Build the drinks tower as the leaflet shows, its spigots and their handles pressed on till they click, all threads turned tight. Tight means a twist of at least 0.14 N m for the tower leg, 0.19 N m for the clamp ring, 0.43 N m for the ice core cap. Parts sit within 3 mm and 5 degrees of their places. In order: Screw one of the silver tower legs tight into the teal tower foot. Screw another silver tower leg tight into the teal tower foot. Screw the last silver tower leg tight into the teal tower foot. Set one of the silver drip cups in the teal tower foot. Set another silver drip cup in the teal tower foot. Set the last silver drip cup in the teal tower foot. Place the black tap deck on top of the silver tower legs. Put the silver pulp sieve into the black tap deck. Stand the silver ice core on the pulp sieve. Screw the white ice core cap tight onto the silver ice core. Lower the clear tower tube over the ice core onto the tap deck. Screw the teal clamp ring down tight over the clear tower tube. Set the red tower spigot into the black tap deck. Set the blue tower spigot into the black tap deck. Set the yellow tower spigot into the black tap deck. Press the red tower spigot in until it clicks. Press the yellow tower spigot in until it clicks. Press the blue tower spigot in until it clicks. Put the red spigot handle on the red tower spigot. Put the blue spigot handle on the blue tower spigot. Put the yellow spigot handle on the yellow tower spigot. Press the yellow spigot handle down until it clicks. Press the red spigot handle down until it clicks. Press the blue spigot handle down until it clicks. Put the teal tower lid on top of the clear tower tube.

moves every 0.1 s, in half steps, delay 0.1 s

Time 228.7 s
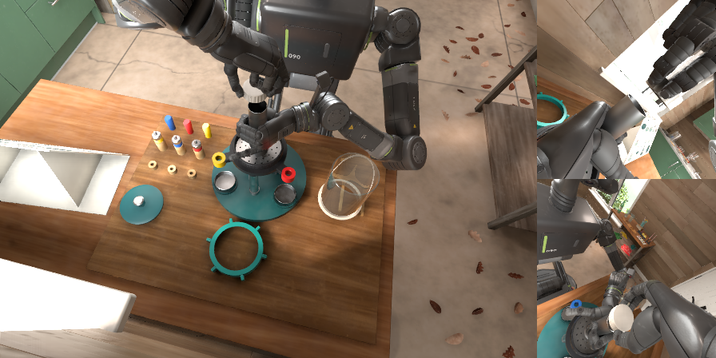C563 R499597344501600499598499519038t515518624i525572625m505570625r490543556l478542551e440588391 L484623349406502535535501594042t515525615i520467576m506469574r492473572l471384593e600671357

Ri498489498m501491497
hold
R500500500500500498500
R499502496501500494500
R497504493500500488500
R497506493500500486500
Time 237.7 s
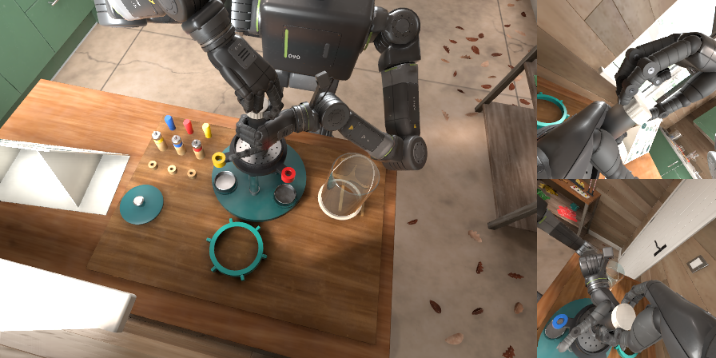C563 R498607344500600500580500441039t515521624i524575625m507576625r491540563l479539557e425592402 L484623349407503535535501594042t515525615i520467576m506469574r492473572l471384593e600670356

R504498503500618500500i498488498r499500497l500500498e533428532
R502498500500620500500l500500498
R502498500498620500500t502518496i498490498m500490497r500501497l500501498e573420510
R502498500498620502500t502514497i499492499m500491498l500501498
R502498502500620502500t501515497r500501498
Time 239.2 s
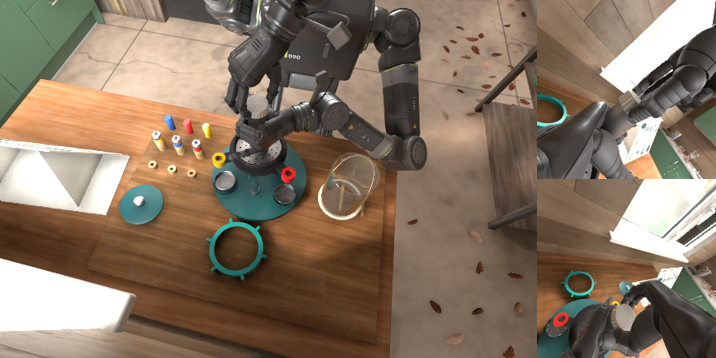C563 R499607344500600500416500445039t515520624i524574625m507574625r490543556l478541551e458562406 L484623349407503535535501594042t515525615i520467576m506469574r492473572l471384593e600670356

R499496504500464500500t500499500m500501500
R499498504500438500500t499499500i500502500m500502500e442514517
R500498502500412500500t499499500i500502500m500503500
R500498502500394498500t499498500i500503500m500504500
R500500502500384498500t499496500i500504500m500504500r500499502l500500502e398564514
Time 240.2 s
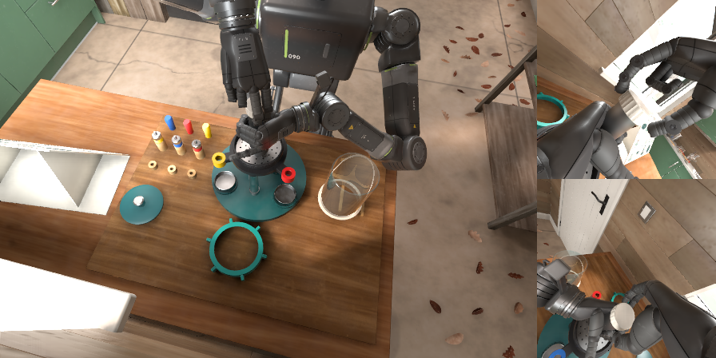C563 R498607344500600501534501406051t515514624i524580625m506580626r490541561l479539556e427582409 L484623349406503535535501594042t515525615i520467576m506469574r492473572l471384593e600671357

R502498500500380500500r500500502l500500502e501560445
R504498501500382500500r500500502
R504498501500382498500r500500501
R504500503500382500500
R502498500500404500500e559516439
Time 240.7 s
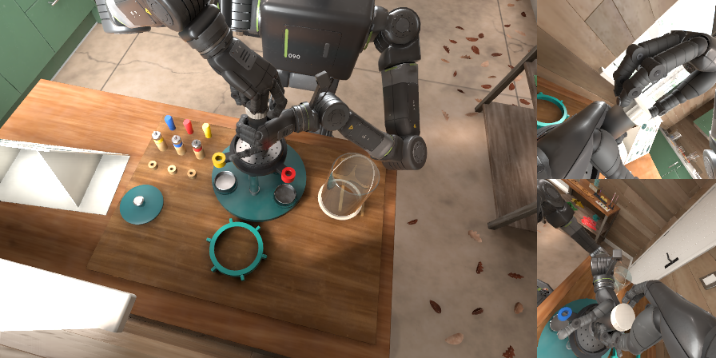C563 R498607343500600501597500476051t515514624i524580625m506580626r490540566l478539559e429596396 L484623349406503535535501594042t515525615i520467576m506469574r492473572l471384593e600671357

R502498500498446500500
hold
R501498504
hold
R502498502500502500500t500503500i500497500m500497500
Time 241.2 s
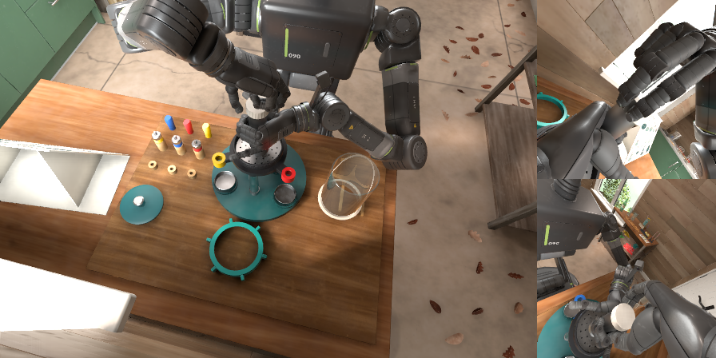C563 R498607343500600500598500520051t515514624i524580625m506580626r490540566l478539559e436598388 L484623349406503535535501594042t515525615i520467576m506469574r492473572l471384593e600670357

R502498502500510500500t500509500i500491500m500491500
R502498502500522500500t500503500i499499500m500499500
R502498502500548502500t500509499i499496500m500496499r500500499l501500499
R500498502500574502500t501516496i499493498m500493497r500500497l501500497e458486546
R500498502500596500500t502521495i499489498m500489497
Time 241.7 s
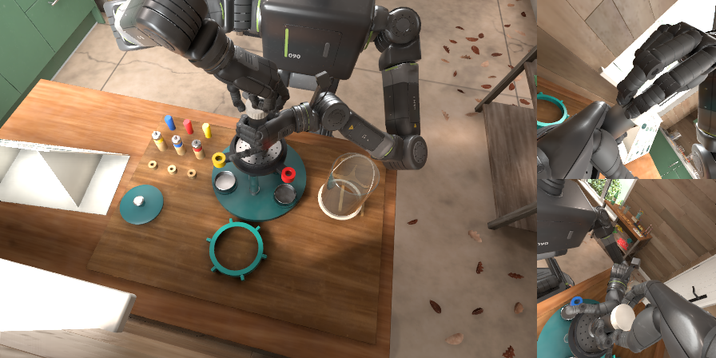C563 R498607343500600500600500505042t515519624i524576626m506576626r490540566l478539559e433598390 L484623349406503535535501594042t515525615i520467576m506469574r492473572l471384593e600670357

R500498502500610500500r500500497e458462570
R502498502498616500500t502521495i499488498m499487497r500500497l501501498
R504498503498620500500l501501498
R504498503500620500500r500500497l500500498e512432549
R502498502500620500500i498489498l500500498
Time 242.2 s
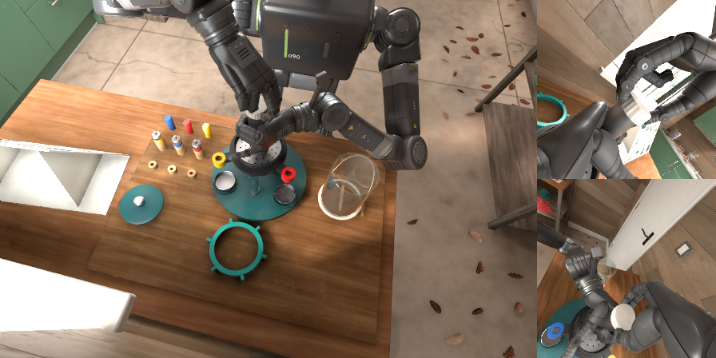C563 R498607343500600500574500433038t515521624i524574625m506575625r490540561l479540555e425588405 L484623349407503535535501593042t515525615i520467576m506469574r492473572l471384593e600670357

R502498502500618500500r500501497l500500498
R502498500498618500500e573422510
R502498500500620500500t503522495r500501498l500501498
R502498500500616502500
R502498502500590502500e583454487
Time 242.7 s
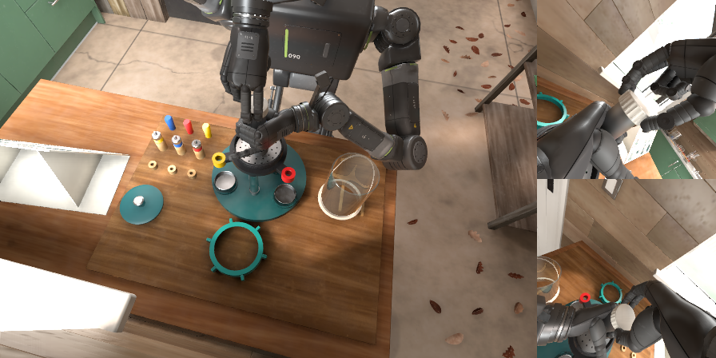C563 R498607344500600501475501403038t515521624i524574625m506574625r490541558l479540552e438570411 L484623349407503535536501593042t515525615i520467576m506469574r492473572l471384593e600670356

R502498502498562502500m500489497r499501499l500501499
R500496502498544500500
R500496502500540500500
R500498502500540500500t501522495r500502499
R502498502500536502500
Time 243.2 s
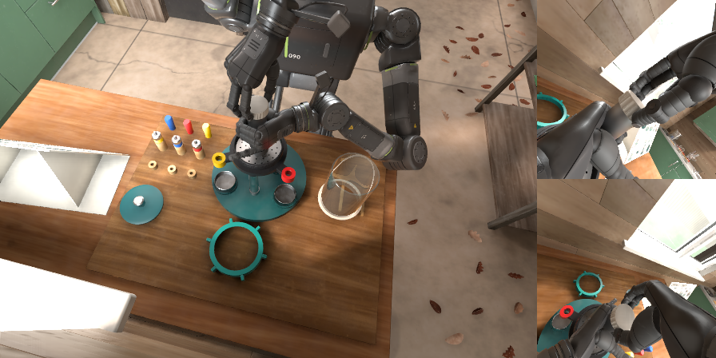C563 R499607344500600500430500429038t516520624i524574625m506574625r490542556l478542551e453563408 L484623349407503535535501593042t515525615i520467576m506469574r492473572l471384593e600670356

R502496502500524502500
hold
hold
hold
R499498504498490500500t501512498i499495499m500494498
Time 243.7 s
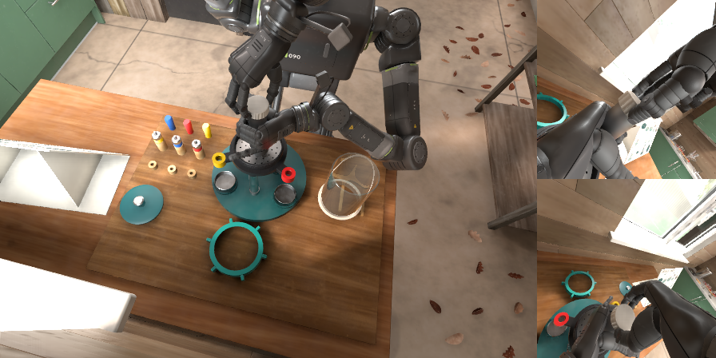C563 R499607343500600500417500445038t515520624i524573625m506574625r490543555l478542550e458562407 L484623349406503535535501594042t515525615i520467576m506469574r492473572l471384593e600670357

R499498504498478500500t500501500i500500501m500499500
R499498504500452500500t500499500i500501500m500501500e457510515
R500498502500428500500t499499500i500501500m500502500
R500498502500402500500t499499500i500502500m500503500
R500498502500388500500t499498500i500503500m500503500e398554516
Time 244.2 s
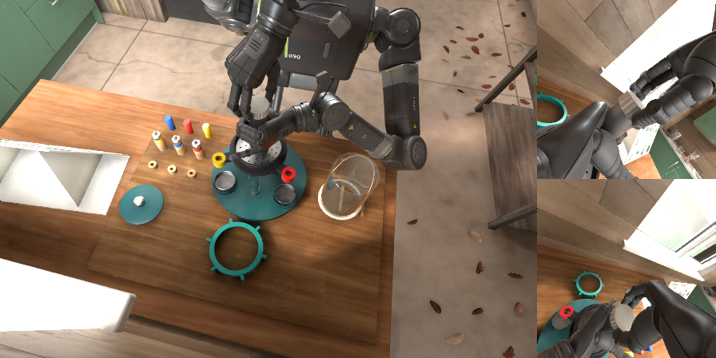C563 R499607344500600500435500424043t516518625i524575626m506575626r490543555l478542550e450564409 L484623349406503535535501594042t515525615i520467576m506469574r492473572l471384593e600671357

R500498502500382500500t499496500i500505500m500504500r500498504l500498503
R500498502500380498500i500503500r500499503l500499503e412574504
R500498502500380498500m500501500r500498507l501498506
R502498500500380498500r500499504l501499503
R502498500500382498500e467574464
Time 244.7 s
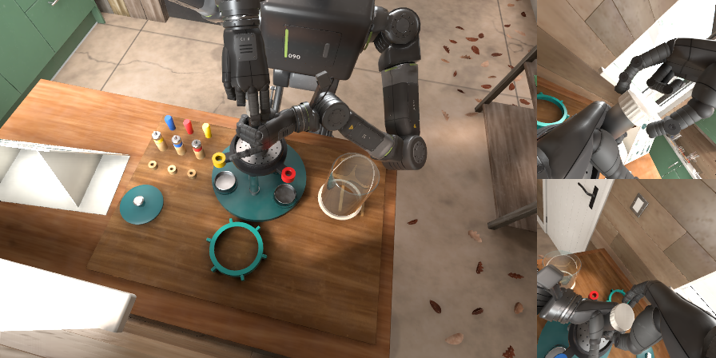C563 R498607344499600501524501403051t515514625i524580626m506580626r490541560l478540554e429579410 L484623349406503535535501594042t515525615i520467576m506469574r492473572l471384593e600671357

R502498500500380498500r500500502l500500502
R502498502498380498500
R504498501498380500500r500500502e529548432
R502498500500380500500r500500502l500500502
R504498501500388500500
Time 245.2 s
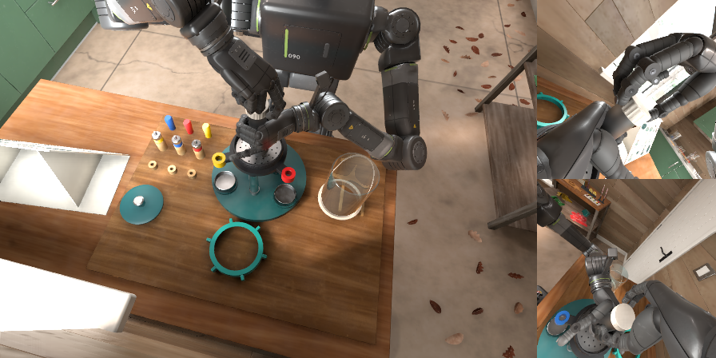C563 R498607343500600500594500467051t515514625i524580626m506580626r490541564l478540558e427595397 L484623349406503535535501594042t515525615i520467576m506469574r492473572l471384593e600671357

R504500501500424500500r500500502l501500501e549514451
hold
hold
R499498504500500500500
hold
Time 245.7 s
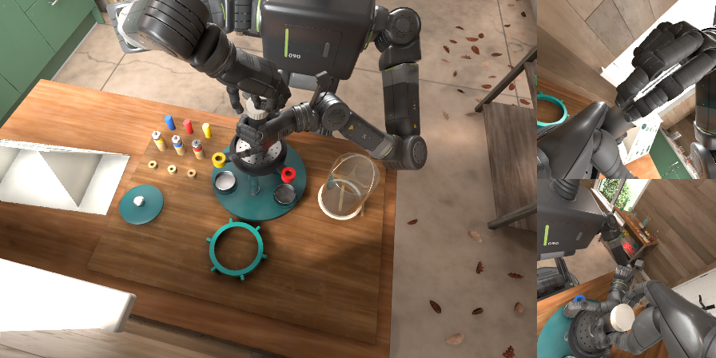C563 R499607343500600500598500520051t515514625i524580626m506580626r490541566l479540559e436598388 L484623349406503535535501594042t515525615i520467576m506469574r492473572l471384593e600670357

hold
R502498502500504500500t500505500i500495500m500495500
R501498504500508500500
R501498504500510500500t500505500i500494500m500494500
R502498502500512502500t500505500i500494500m500499500
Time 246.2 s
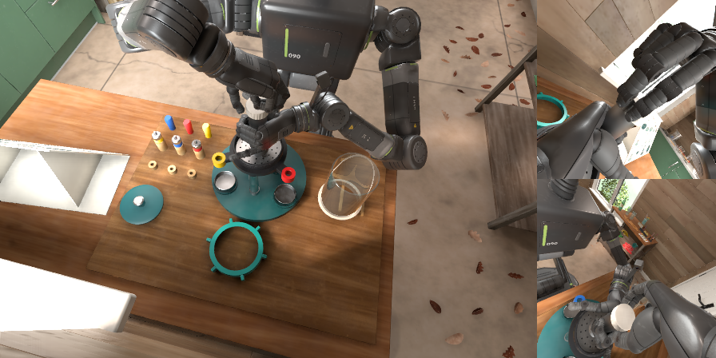C563 R498607343501600500598499517045t515517625i524576626m506576626r490541566l479540559e436598388 L484623349406503535535501594042t515525615i520467576m506469574r492473572l471384593e600670357

R502498502500528502500t500505500i500498500
R500498502500550500500t501509499i499495499m500494499r500500499e468490533
R500498502500582500500t503525493i498486496m500486495r500500497l500500498
R500498502500606502500t505535488i497480495m499480493
R501498504498622502500t505538485i497478494m499479492r500500497l501500497e461454575
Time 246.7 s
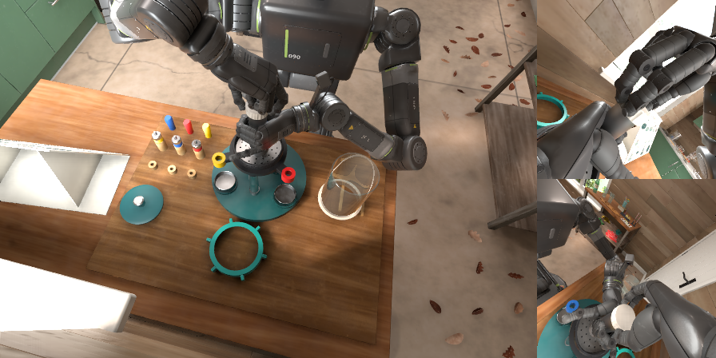C563 R498607343500600501599500485039t514521625i524574626m506575626r490541565l479540559e430596394 L484623349406503535535501594042t515525615i520467576m506469574r492473572l471384593e600671356

R501498504498620500500t506542483i497476493m499478492r500500497
R502498502498600500500t506543481i497475492m500477491r500500497l501500498
R502498500498580500500r500500497l500500498e511452534
R502498500498566500500t505543481r500500497l500500498
R502496502500562500500
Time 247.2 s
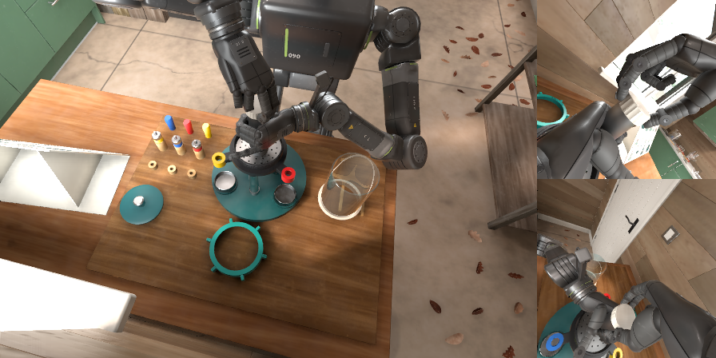C563 R498608344500600500552500415037t515522624i525573625m506574625r490540561l479540555e426585408 L484623349407503535535501593042t515525615i520467576m506469574r492473572l471384593e600670357

R502496502500560502500r500501497l500501498
R502496502500560502500
R502498502500560502500e537456508
R500498502500560500500t509543481r499501499l500501499
R500498502500560500500
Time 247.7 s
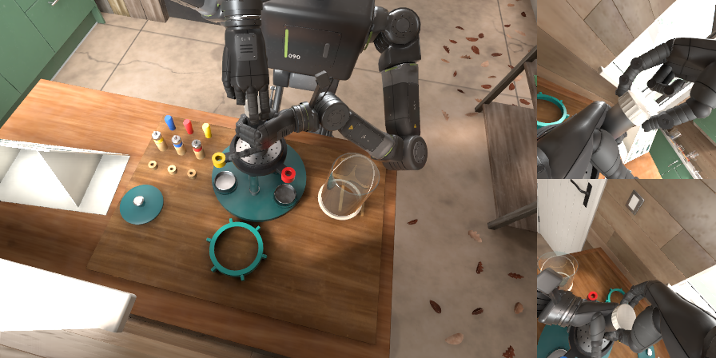C563 R499608344500600500505500400036t510522624i526572625m507574625r490541557l479541552e432575411 L484623349407503536536501593042t515525615i520467576m506470574r492473571l471384593e600670356

R500496502500560500500
R500496502500548502500t515543481m498475490r500501499
R502498502500496500500t518543482l500500499 L502498502500500500500
hold
Rt520543481
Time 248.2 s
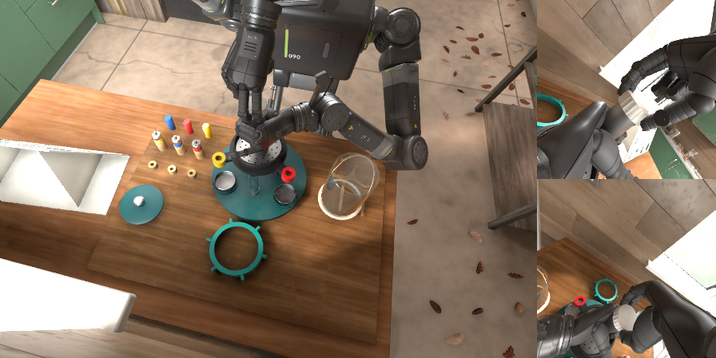C563 R499608344500600500471500404035t506523623i526571625m507575625r490542556l478542551e439569410 L484623349407503537537501593041t515525615i520467575m506470573r492474570l471384593e600669356

hold
hold
R502498502500528502500
R500496502500552502500t517544480e547466498
R502496502500546502500
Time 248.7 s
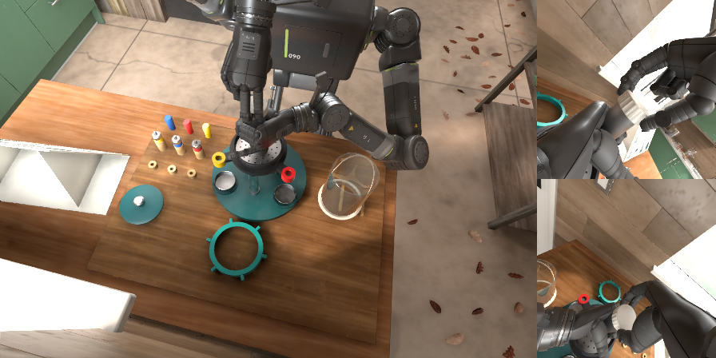C563 R499608344501600500475500403036t510522624i526571625m507574625r490543556l478541551e438570410 L484623349407503537538501593041t515525615i520468575m506470573r492474570l471384593e601669356

Rt519544479i494476492
R499498504500508500500
Rt521545479
hold
Rt512524494i497487497m499487496 Li500498498m500498497r500498498
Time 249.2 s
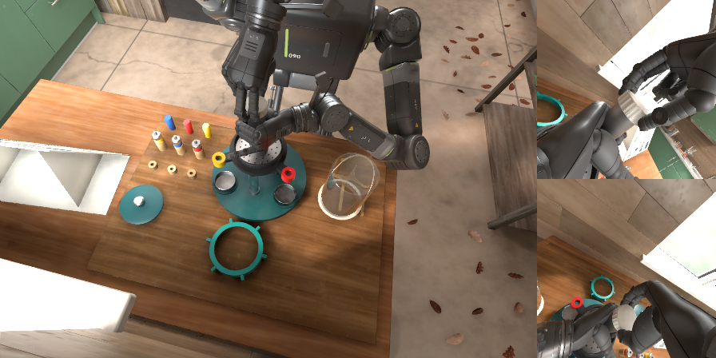C563 R499608344500600500457500410036t509522624i525572625m507575625r490543556l478541551e443567410 L483623350408503538538501592041t515525615i520468574m506471572r492474569l471384593e601669356

Rt499500500i500499500m500499500 Li500499500m500500501r500500501
Rt500499500i500501500m500501500 Lt500501499i500499500m500499500r500499501l500499499
Rt501499500i500502500m500501500 Lt500502498i500498500m500498500l500498498
Rt502499500i499502500m500502500 Lt500503498i500498500m500497500r499498500l500497497
Rt501498500i500502500m500502500 Lt500504497i501497503m500497503r499497503l499497497
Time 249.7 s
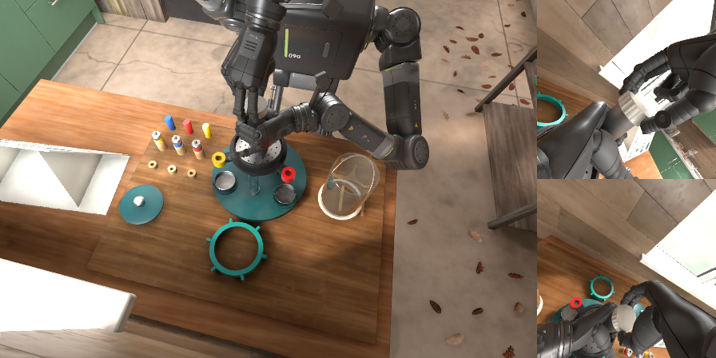C563 R499608344500600500456500410041t507519624i526574626m507577626r490543556l478541551e443567410 L484624349407504537537501593041t515526615i520468576m506471575r492474572l471383592e601669356

Rt504491500i499508500m500508500r500500503l500499503 Lt500509493i502476537m499478531r497481531l498494493
Rt505488500i499512499m500511499r500499504 Lt500507493i503441547m498446545r496451544l498494493
Rt505492501i499508500m500508500r500498507l501498506 Lt500505495i501439537m499427538r497429537
Ri499503500m500502500l501499504 Li500447505m499444515r499437516l500498498
Rt502500500m500498500r500500503 Li499462487m499461494r501459497
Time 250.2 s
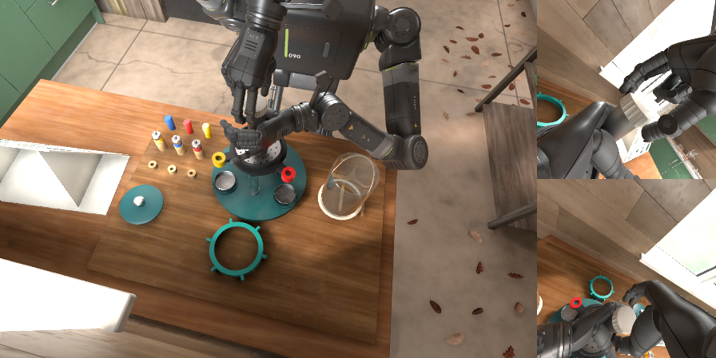C563 R499607344500600500455500411063t513509624i524585625m507588625r490541560l478540554e444566410 L484623349407503536536501593096t515535607i522417626m505421622r487427619l469375584e600670356

Rm499497500r500500502l500500502 Li499471485m500471485r500471487
Rr500500502 Li500479487r500477485
Rm500499500l500500502 Lm500488492r500484489
Rr500500502 Li500495496
Rl501500501 Lm500498499
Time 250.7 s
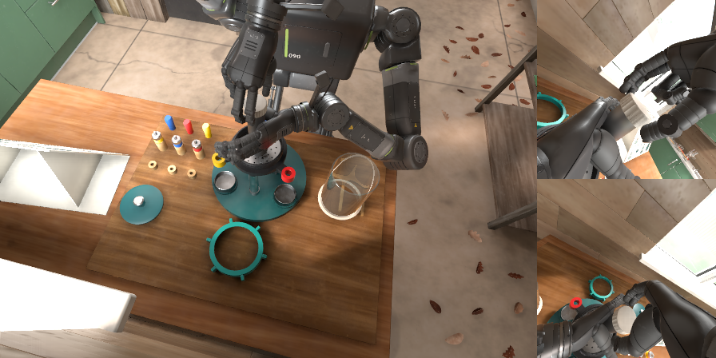C563 R499607344500600500455500411061t515509624i524585625m506585626r490541565l478539558e444566410 L484623349407503536536501593096t515536606i521372609m504372609r488372606l469375583e600670356

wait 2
R500496502
hold
R500478500 L502498500
R500450500498498498500
R493434491496494497500 L504498501
R482438475497488495500 L506496501
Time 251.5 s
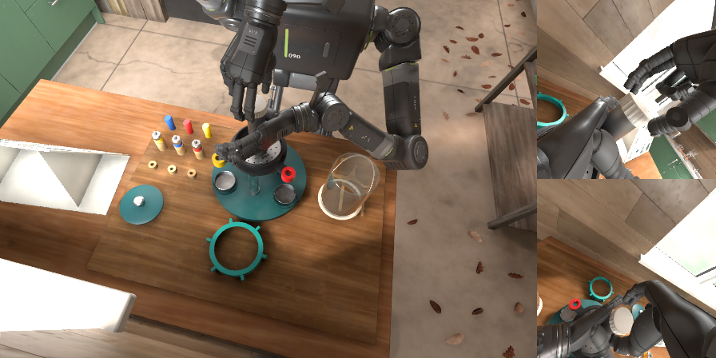C563 R498604343501600500456500410061t515509624i524585625m507585625r490541566l479539559e444566411 L484624349407503536536501593096t515536606i521370607m504370609r488370605l469375583e601670356

R468466450497484493500e486518490 L521496493
R455504428496482489500e471534479 L548496481
R447534414496482489500e462548471 L578496468
R446550412496480489500e459556467 L598494461
R450552419496480489500e462556470 L602494460500504500500e625442515
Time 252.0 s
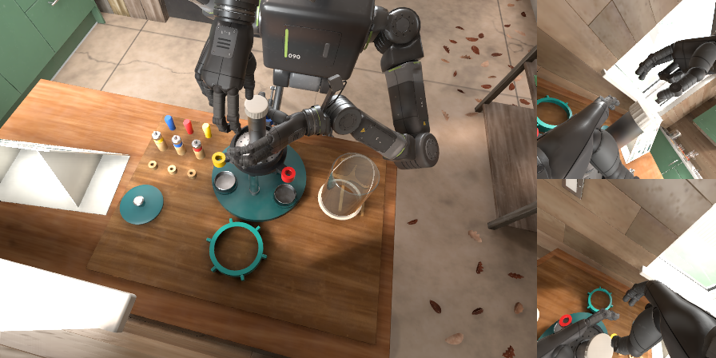C563 R491599330507600498467501405061t515509624i524585625m507585625r490541566l479539559e440571408 L492623346407503536536501593096t515536606i521370607m504370609r488370605l469375583e610668357

R456550432496484489500 L591494462500510500500
R463546441495486491500 L579494460500516500500e588444521
R461548441495486491500 L578496454500518500500e554488527
R460554435495482491500 L583496451502520502500e528522529
R455566428498482489500 L594502447502524502500
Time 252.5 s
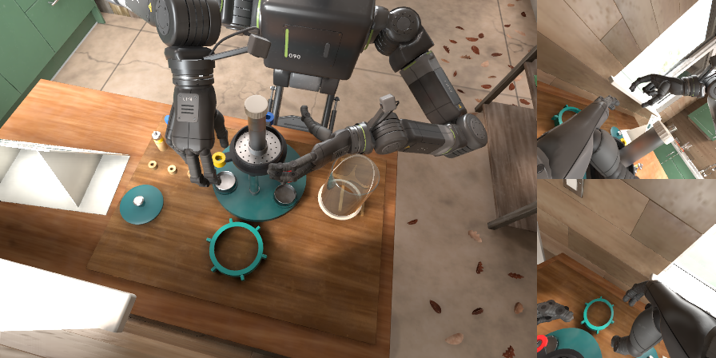C563 R481611312516599497481500402061t515509624i524585625m507585625r490541566l479539559e433583401 L514622336410504544544500590096t515536606i521370607m504370608r488370605l469375583e634656362

R453572425498480488500 L600506446500526502500
R455578430498480488500 L602510446500526502500
R458586436498480488500 L602518446500526502500
R466594448498480488500 L600524446500528502500
R474604459498480488500e501574470 L598530445500528502500
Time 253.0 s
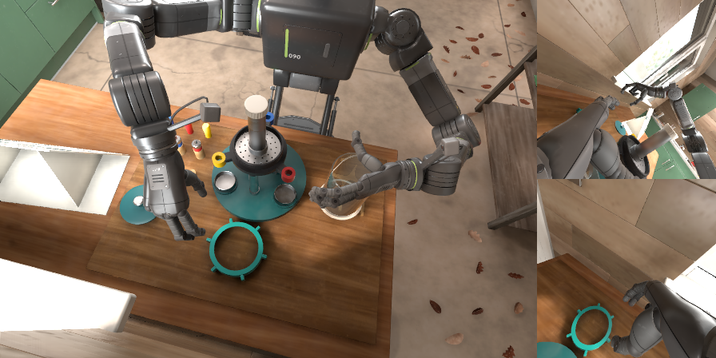C563 R471629295526597500498501400061t515509624i524585625m507585625r490541566l479539559e431600391 L538625323420502560560500580096t515536606i521370607m504370608r488370605l469375583e635663367

R480610472498480488500e500570474 L592540448502526500500
R487612482500480488500 L585554453502526500500
R490610488500480488500 L572570459500524500500
R493606493500482490500 L549586472500524500500
R494594497502484490500 L527590482500522498500
